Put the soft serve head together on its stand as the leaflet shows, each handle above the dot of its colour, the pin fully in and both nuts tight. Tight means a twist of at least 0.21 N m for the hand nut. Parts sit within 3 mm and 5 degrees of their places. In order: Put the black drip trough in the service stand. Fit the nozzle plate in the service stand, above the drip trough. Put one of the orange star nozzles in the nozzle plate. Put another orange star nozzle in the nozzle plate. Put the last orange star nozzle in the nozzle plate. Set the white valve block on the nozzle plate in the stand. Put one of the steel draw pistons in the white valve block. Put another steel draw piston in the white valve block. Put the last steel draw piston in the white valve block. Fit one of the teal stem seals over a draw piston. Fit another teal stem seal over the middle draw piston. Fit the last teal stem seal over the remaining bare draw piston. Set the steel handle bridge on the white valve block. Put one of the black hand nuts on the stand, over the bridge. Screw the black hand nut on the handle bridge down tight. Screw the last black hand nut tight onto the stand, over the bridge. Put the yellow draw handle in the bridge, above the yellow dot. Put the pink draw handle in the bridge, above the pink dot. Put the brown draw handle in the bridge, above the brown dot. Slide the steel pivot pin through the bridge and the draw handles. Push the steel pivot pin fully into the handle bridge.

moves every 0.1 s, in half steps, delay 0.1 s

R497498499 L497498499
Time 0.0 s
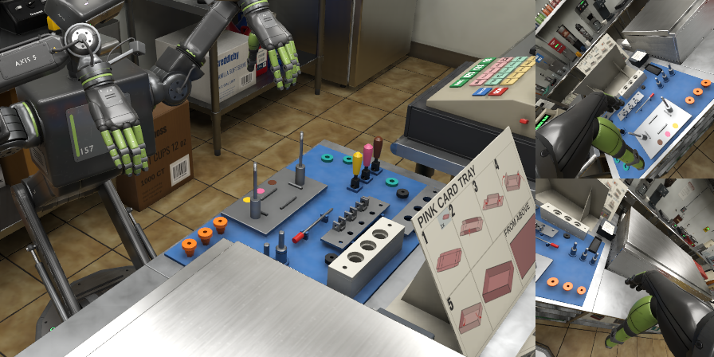C533 R430658522500600500560500420096t515488623i521606624m504606625r487607622l472604602e346628514 L498645584500600501441500580096t515512623i521394624m504394625r487393622l472396602e481623675

hold
Li501500500r500511501l500502501
Li502500500m501500500r500542494l502524507
Li502500500m502500500r502563467l506554496
Lr503549448l507560468
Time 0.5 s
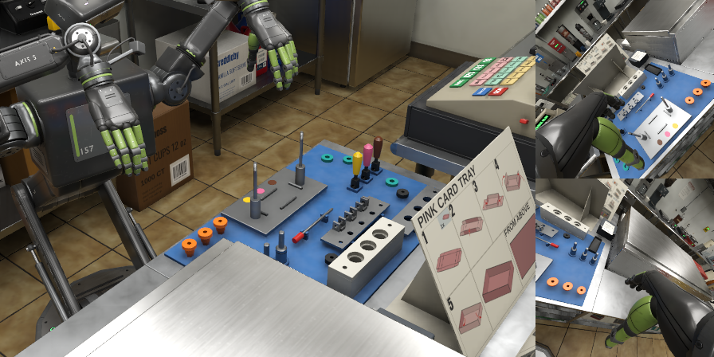C533 R430658522500600500560500420096t515488623i521606624m504606625r487607622l472604602e346628514 L497645584500600501441500580096t515512623i523395624m505394625r487425619l473413608e481623675

Lr502521458l505536455
Ll501510466
Ll500499485
Lr500500498
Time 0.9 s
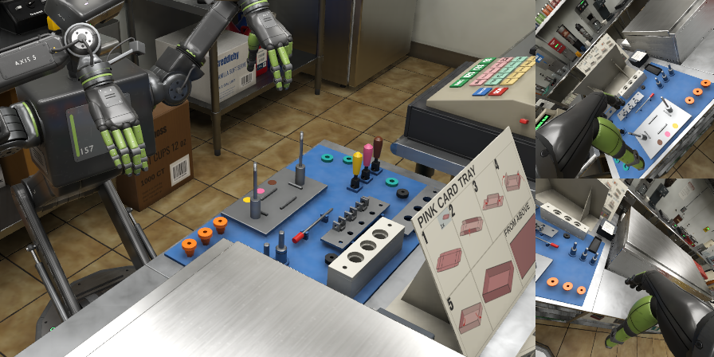C533 R430658522500600500560500420096t515488623i521606624m504606625r487607622l472604602e346628514 L497645584500600501441500580096t515512623i523394624m506394625r490461570l479462564e481623675

Lr500500498l500499497
Ri501500500r500489501l500498501 Lr500500498
Ri502500500m501500500r500458494l502476507 Lr500500498
Rm502500500r502437467l506446496 Ll501500500
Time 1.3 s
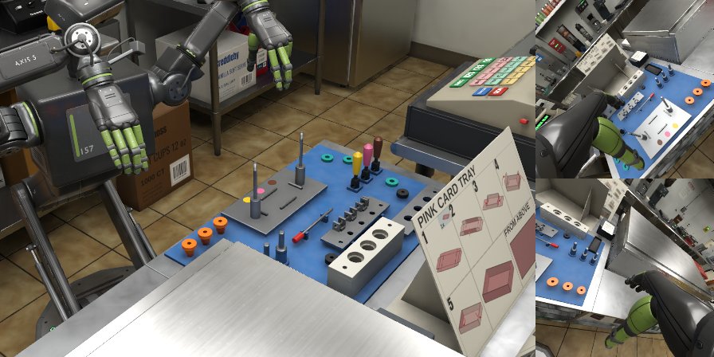C533 R430658522500600500560500420096t515488623i522605624m504606625r487598623l472602604e346628514 L497645584500600501441500580096t515512623i523394624m506394625r490461568l478461560e481623675

Rm502500500r503451448l507440468 Lr500499499
Ri501500500l505464455 Lr500499499
Rl501490466
Rl500501485
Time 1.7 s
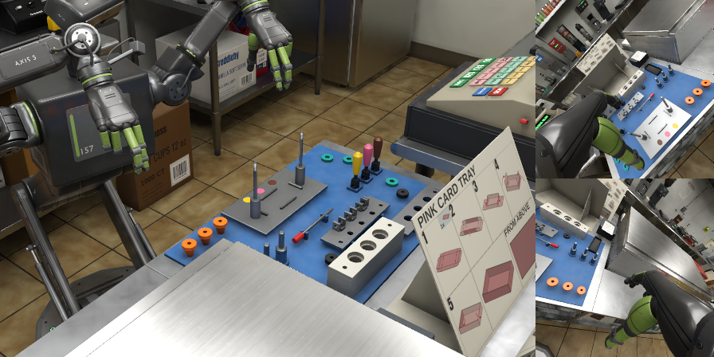C533 R430658522500600500560500420096t515488623i523605624m506606625r490539572l479538569e346628514 L497645584500600501441500580096t515512623i523394624m506394625r490460567l479461560e481623675

Rr500501495
R498496501l500501497 L498494501
R498486501e500486500 L498484501e500486500
R498470501e500470500 L497470499e500470500
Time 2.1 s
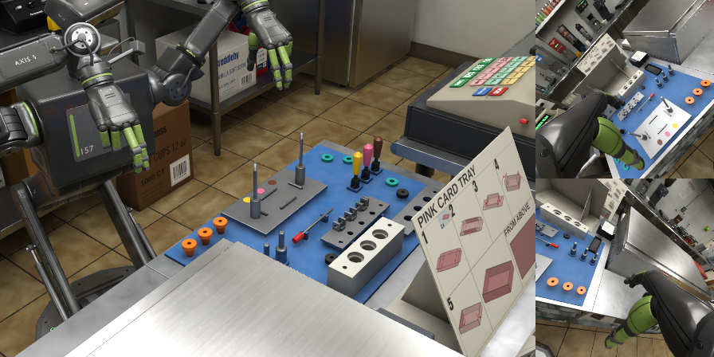C533 R430657522500600500560500420096t515488623i524605624m506606625r490540566l478539560e346628514 L497644584500600501441500580096t515512623i523394624m506394625r490460566l479461560e481623675

R499458498e500460500 L497458499e500460500
R499450498e501458502 L497450499e497456499
R497450499e501458502 L498450501e497456497
R498456501e500460500 L498456501e499460498
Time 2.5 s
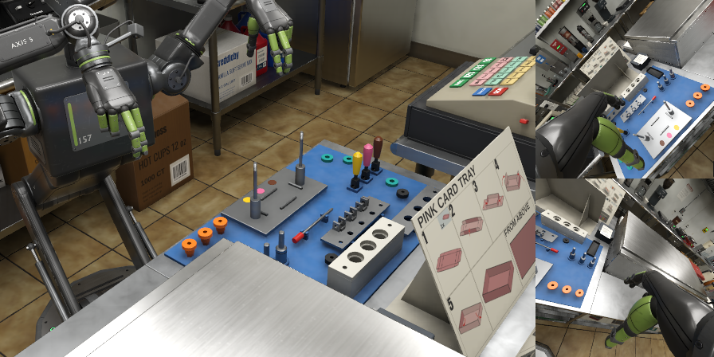C533 R430648522500600500560500420096t515488623i524605624m506606625r490540566l478539559e346620514 L497635584500600500441500580096t515512623i523394624m506394625r490460566l479461560e481615675

R498460501e500460500 L499458498e502460499
R497460499e499460498 L499458498e502460499
R497458499e500460500 L498456501e500458500
R497458499e500460500 L498458501e500460500
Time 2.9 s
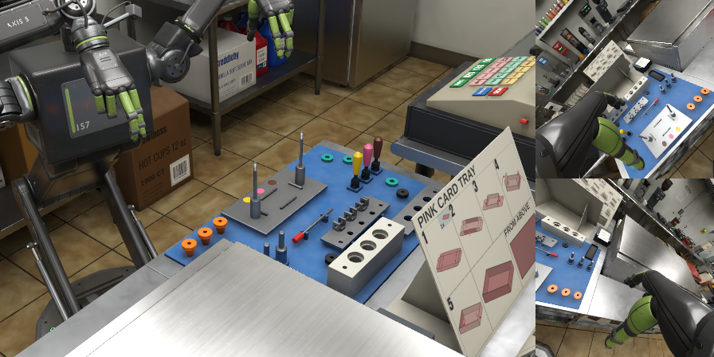C533 R430639522500600500560500420096t515488623i524605624m506606625r490540566l478539559e346611514 L498626584500600501441500580096t515512623i523394624m506394625r490460566l479461560e481606675

R498458501e500460500 L497458499e500460500
R498460501e500460500 L497460499e500460500
R498460501e500460500 L496460501e501460502
R497462499e499460498 L496462501e501462502
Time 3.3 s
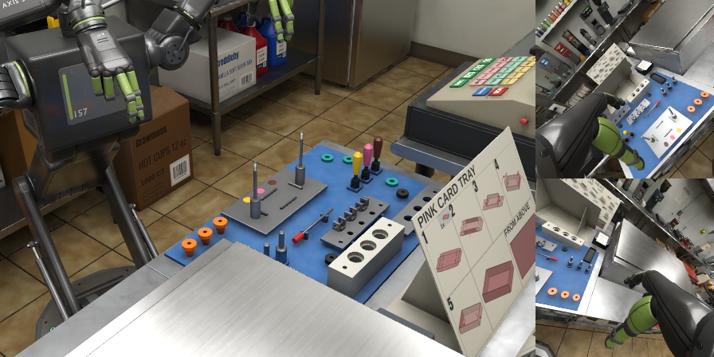C533 R431630522500600500560500420096t515488623i524605624m506606625r490540566l478539559e346602514 L498617584500600501441500580096t515512623i523394624m506394625r490460566l479461560e481597675

R497472499e497464497 L498470501e503464503
R496486501 L497484499e503480503
hold
hold
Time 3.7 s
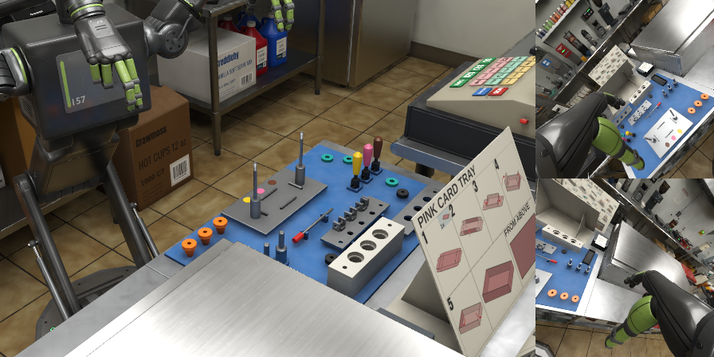C533 R430625522500600500560500420096t515488623i524605624m506606625r490540566l478539559e346594514 L498612584500600501441500580096t515512623i523394624m506394625r490460566l479461560e481590675

hold
R498496501
hold
L499498503
L502498508500498500500
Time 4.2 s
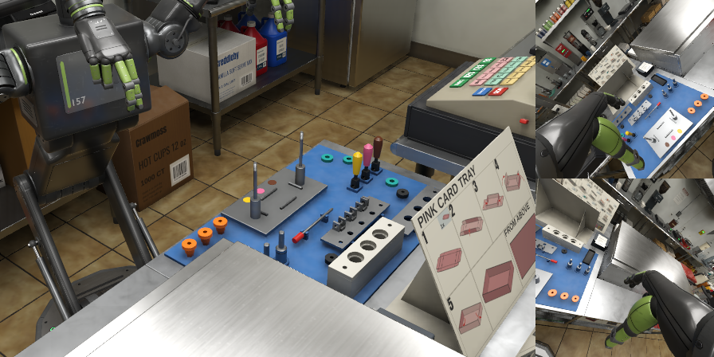C533 R431625522500600500560500420096t515488623i524605624m506606625r490540566l478539559e346595514 L498612584500600501441500580096t515512623i523394624m506394625r490460566l479461560e481590675

L509500516498496501500
L518502524496494501500e500516521
L525504532494494502500e498520528
L529506539492492502500e502526533
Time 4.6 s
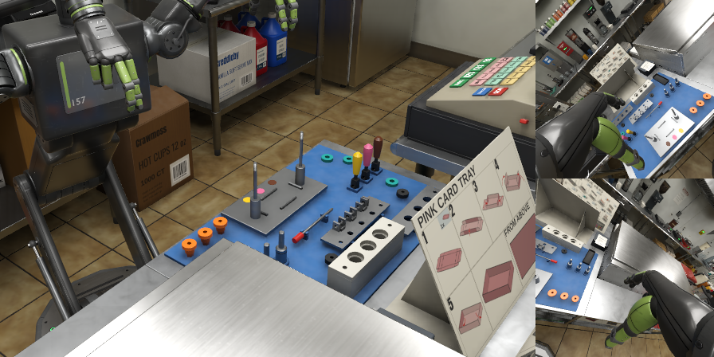C533 R431625522500600500560500420096t515488623i524605624m506606625r490540566l478539559e346595514 L500613587500600499438500579096t515512623i523394624m506394625r490460566l479461560e482593678

L535512544493492504500e505534536
L535518546494492506500e506542538
L535526546492492507500e508550539
L535532544492494507500e512558538
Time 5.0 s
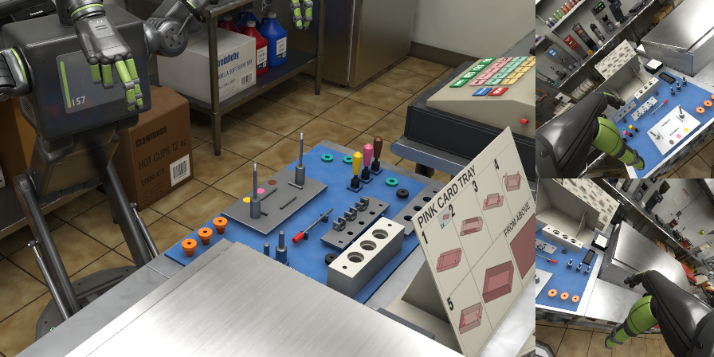C533 R431625522500600500560500420096t515488623i524605624m506606625r490540566l478539559e346595514 L508616596496600493434503575096t515512623i523394624m506394625r490460566l479461560e483600686

L531540539492496509500e514564533
L526548530493498511500e518570526
L520554519491502511500e520572519
L514558504493508511500
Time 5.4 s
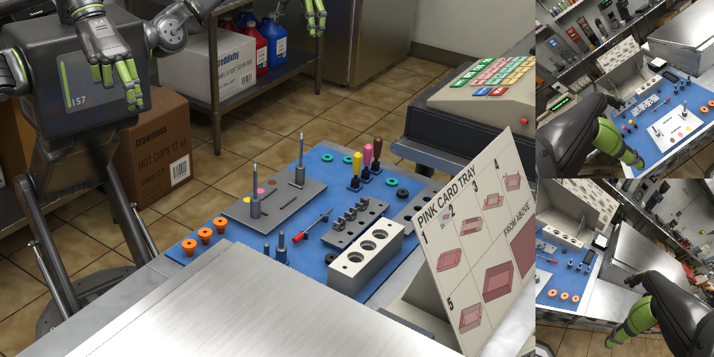C533 R431625522500600500560500420096t515488623i524605624m506606625r490540566l478539559e346595514 L515625604489598486431503572096t515512623i523394624m506394625r490460566l479461560e486615693

L505558490494512508500
L496558474494514508500e532572488
L486554460496518508500e538572475
L476550451499522504500e543560462
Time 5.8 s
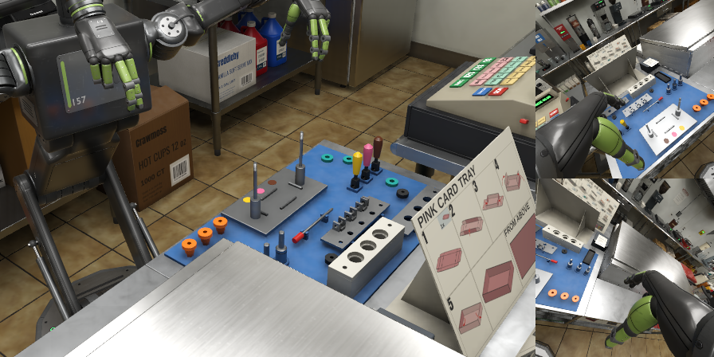C533 R431625522500600500560500420096t515488623i524605624m506606625r490540566l478539559e346595514 L517638602481596481437503578096t515512623i523394624m506394625r490460566l479461560e492631693

L470542442500526500500e540550454
L461534437499528496500e538542448
Re503496501 L455528435500528494500e537530443
Re501498504 L450520434501528491500e532514440
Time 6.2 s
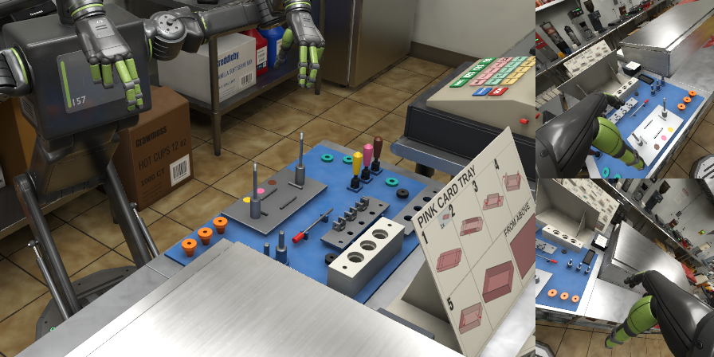C533 R431625522500600500560500420096t515488623i524605624m506606625r490540566l478539559e346594514 L511648590476596484453503588096t515512623i523394624m506394625r490460566l479461560e501643683

L447512437503530489500e531504438
Re502504499 L447510443504528486500e525496440
L449508451503526484500e523490445
Re503500501 L451504457505522484500e517486447
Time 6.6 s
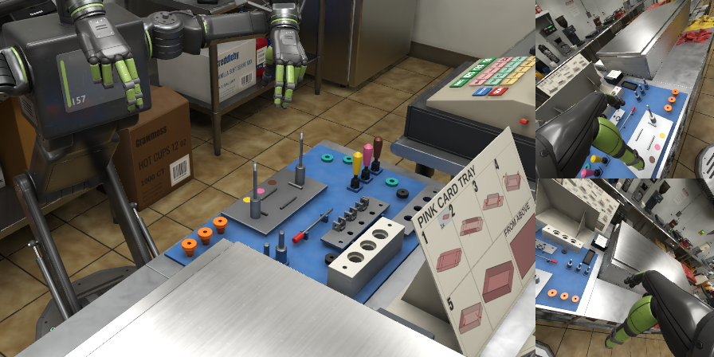C533 R431625522500600500560500420096t515488623i524605624m506606625r490540566l478539559e346594514 L501652577481598491473503596096t515512623i523394624m506394625r490460566l479461560e508644670

R496496501 L455500464505520484500e513480454
L461500470504518486500e509478462
L468500477504516486500e506480467
L473500481503512489500e505484475
